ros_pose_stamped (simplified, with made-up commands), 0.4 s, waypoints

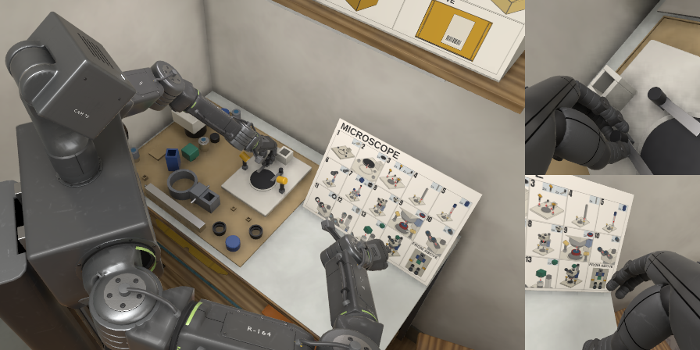R 550 -92 270, 0 31 -95, 100 -1 0, 55, tips 13 6 104, 20 73 105, 5 73 106, -8 34 55, -18 32 50. L 513 421 45, -2 0 -100, -93 -36 2, 8, tips 12 -29 105, 21 -48 106, 5 -50 105, -8 -35 50, -18 -35 45. Base. Camera 149 -554 1278, 21 59 -78, 94 -34 0
right_pose: {position: {x: 0.5500, y: -0.0924, z: 0.2701}, orientation: {x: -0.701, y: -0.695, z: -0.113, w: 0.111}}
right_gripper: {position: 0.0545}
right_thumb: {thumb_x: 0.0129, thumb_y: 0.0057, thumb_z: 0.1043}
right_index: {index_x: 0.0196, index_y: 0.0728, index_z: 0.1052}
right_middle: {middle_x: 0.0049, middle_y: 0.0729, middle_z: 0.1056}
right_ring: {ring_x: -0.0080, ring_y: 0.0343, ring_z: 0.0553}
right_little: {little_x: -0.0176, little_y: 0.0324, little_z: 0.0504}
left_pose: {position: {x: 0.5129, y: 0.4211, z: 0.0445}, orientation: {x: 0.825, y: -0.565, z: -0.011, w: 0.005}}
left_gripper: {position: 0.0077}
left_thumb: {thumb_x: 0.0119, thumb_y: -0.0286, thumb_z: 0.1048}
left_index: {index_x: 0.0211, index_y: -0.0482, index_z: 0.1064}
left_middle: {middle_x: 0.0047, middle_y: -0.0497, middle_z: 0.1053}
left_ring: {ring_x: -0.0083, ring_y: -0.0352, ring_z: 0.0496}
left_little: {little_x: -0.0182, little_y: -0.0345, little_z: 0.0450}
base: {forward: 0.0000, left: 0.0000, turn_left: 0.000}

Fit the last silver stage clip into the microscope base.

right_pose: {position: {x: 0.5503, y: -0.0923, z: 0.2700}, orientation: {x: -0.701, y: -0.695, z: -0.113, w: 0.111}}
right_gripper: {position: 0.0546}
right_thumb: {thumb_x: 0.0130, thumb_y: 0.0055, thumb_z: 0.1042}
right_index: {index_x: 0.0195, index_y: 0.0726, index_z: 0.1052}
right_middle: {middle_x: 0.0049, middle_y: 0.0728, middle_z: 0.1056}
right_little: {little_x: -0.0179, little_y: 0.0329, little_z: 0.0499}
left_pose: {position: {x: 0.5129, y: 0.4211, z: 0.0434}, orientation: {x: 0.825, y: -0.565, z: -0.011, w: 0.006}}
left_gripper: {position: 0.0158}
left_thumb: {thumb_x: 0.0123, thumb_y: -0.0231, thumb_z: 0.1047}
left_index: {index_x: 0.0211, index_y: -0.0538, index_z: 0.1056}
left_middle: {middle_x: 0.0047, middle_y: -0.0547, middle_z: 0.1049}
left_ring: {ring_x: -0.0084, ring_y: -0.0344, ring_z: 0.0501}
left_little: {little_x: -0.0180, little_y: -0.0346, little_z: 0.0450}
base: {forward: 0.0000, left: -0.0001, turn_left: 0.000}
